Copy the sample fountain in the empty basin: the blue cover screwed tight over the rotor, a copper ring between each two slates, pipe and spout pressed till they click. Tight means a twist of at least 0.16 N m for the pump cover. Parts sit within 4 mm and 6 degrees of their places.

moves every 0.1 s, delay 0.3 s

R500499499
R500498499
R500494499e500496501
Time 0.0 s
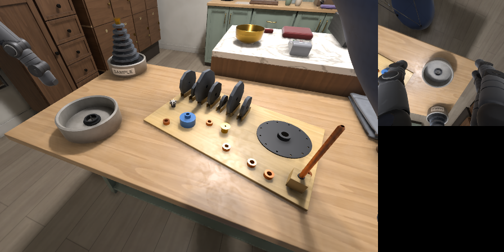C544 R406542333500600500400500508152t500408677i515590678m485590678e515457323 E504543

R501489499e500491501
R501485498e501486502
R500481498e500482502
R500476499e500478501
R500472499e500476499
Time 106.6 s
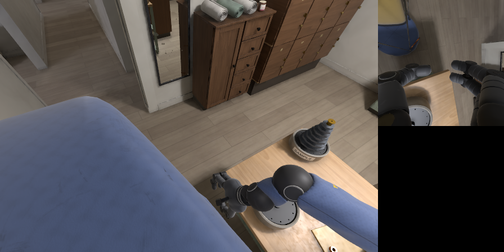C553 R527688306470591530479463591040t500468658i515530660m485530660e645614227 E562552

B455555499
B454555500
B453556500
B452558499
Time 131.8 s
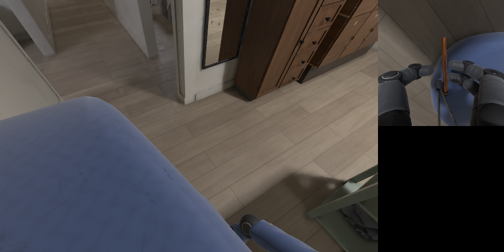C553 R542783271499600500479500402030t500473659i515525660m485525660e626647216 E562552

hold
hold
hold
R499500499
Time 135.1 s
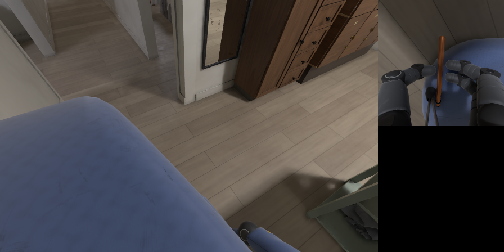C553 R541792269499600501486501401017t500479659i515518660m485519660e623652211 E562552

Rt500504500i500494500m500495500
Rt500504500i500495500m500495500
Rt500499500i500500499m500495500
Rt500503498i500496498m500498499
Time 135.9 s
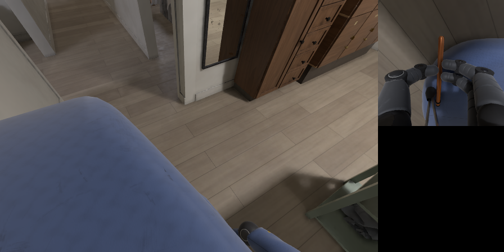C553 R541792269499600501486501401005t500484659i515510661m485511661e623652211 E562552

hold
hold
R500497500t500519487
R500494500
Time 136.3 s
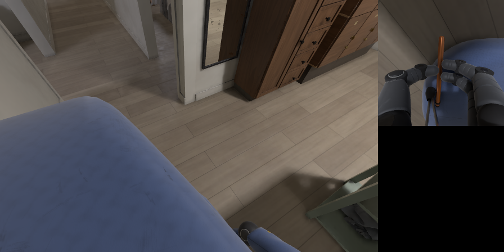C553 R541792269499600501486501401004t500484660i515510661m485510660e623652211 E562552

R500491500
R500490501
R501488501
R502487502
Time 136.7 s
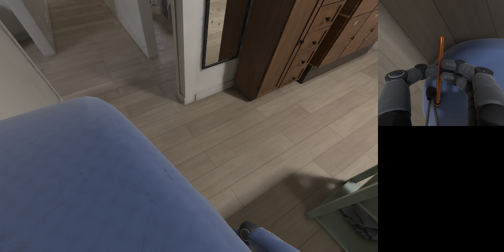C553 R541791269499600501486501401004t500484660i515510661m485510660e623652211 E562552

R504487503
R504488504
R504490504
R503492503
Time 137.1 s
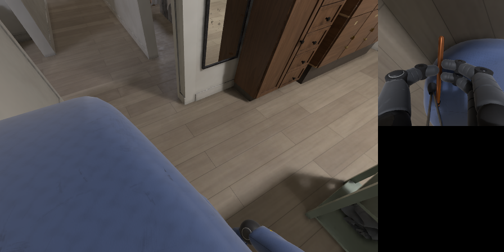C553 R542786270499600501486501401004t500484660i515510661m485510660e625650211 E562552

R502495502
hold
hold
hold
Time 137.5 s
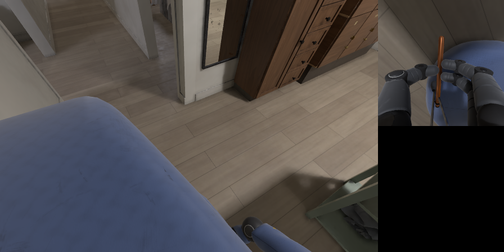C553 R544782271499600501486501401004t500484660i515510661m485510660e627648211 E562552

R505493500501504501500
R511486501503508501500
R518477502504513502500
R523472503506517503500
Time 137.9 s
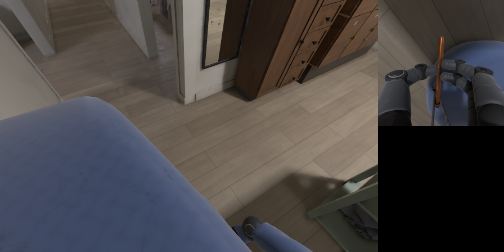C553 R545781271499600501484501401004t500484660i515510661m485510660e627648210 E562552

R528468503506520504500
R529467503507521504500
R528466503507520505500
R527467503506520506500e516480456
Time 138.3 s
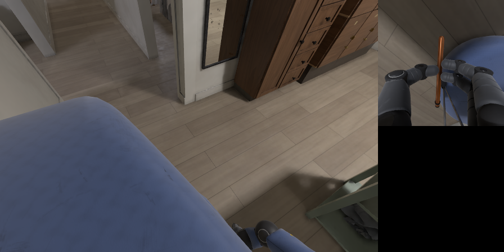C553 R554770273496600509461507408004t500484660i515510661m485510660e635642196 E562552

R526467504506521506500e514480458
R525468504506521507500
R522469504506521508500
R520470504506521508500
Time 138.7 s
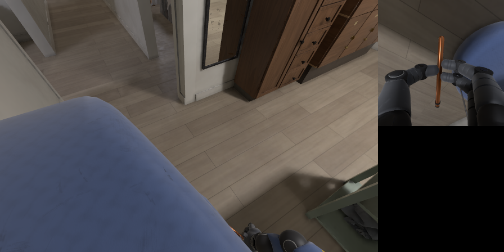C553 R565757274493598520435510425004t500484660i515510661m485510660e641634178 E562552

R517471504506521509500
R514473504506521510500
R510474505506522510500
R508475505506522511500e496493465
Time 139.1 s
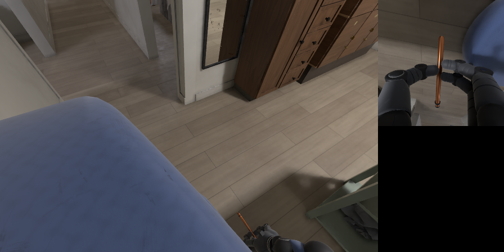C553 R574744276489595530414506450004t500484660i515510661m485510660e643629161 E562552

R505476506506522512500e495494467
R503478505506522513500e492497468
R501478505506522514500t500520485i500485491m500487492e490498469
R502479506506521515500
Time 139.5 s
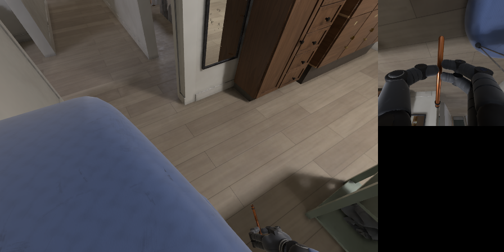C553 R578734279486590542402494480004t500484660i515510661m485510660e641626148 E562552

R501478506505520516500
R501478506505520516500
R501478506505520517500
R501479506504520518500
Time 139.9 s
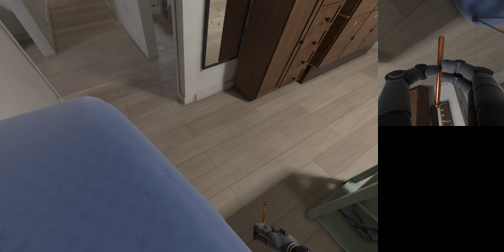C553 R579725281482583553404473510004t500484660i515510661m485510660e637626138 E562552

R501478506504519518500
R501479505504518518500
R502478506504518519500e492497480
R501479506504517519500e492497482
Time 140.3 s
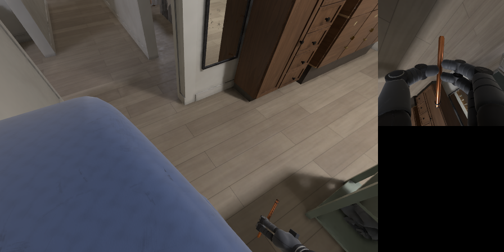C553 R579716284479575563420450534004t500484660i515510661m485510660e633626129 E562552

R501478506504517520500e492498483
R501479506503516521500
R501479506503515521500
R502478506503515521500
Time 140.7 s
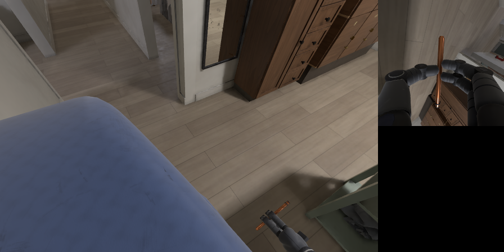C553 R580706287476565572449429548004t500484660i515510661m485510660e630625122 E562552

R501479506503514522500
R500479506503513523500
R501478506503513523500
R500479506502512523500
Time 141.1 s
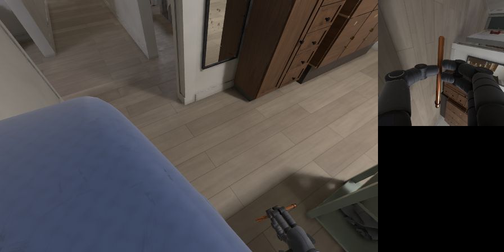C553 R581697290474555580485416553004t500484660i515510661m485510660e627625117 E562552

R501478507502511524500
R501479506502510524500e494500493
R501479506503510524500e494500493
R500479507502509524500
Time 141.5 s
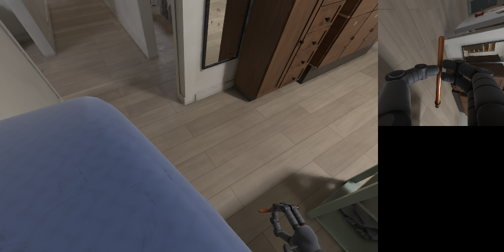C553 R582688292472543586523416550004t500484660i515510661m485510660e624626114 E562552

R500478507502508525500
R501478506502507525500
R501479506502507526500
R500479507502506526500
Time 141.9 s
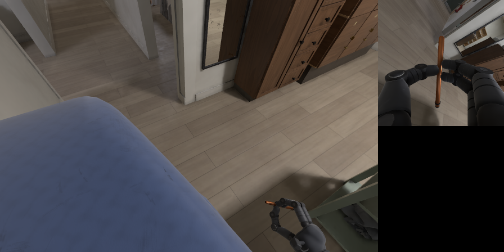C553 R582678295470529591562433541004t500484660i515510661m485510660e622627112 E562552

R500479507502505526500
R501479507501504525500
R501479507501503525500e496505500
R501480506502503524500e495505500
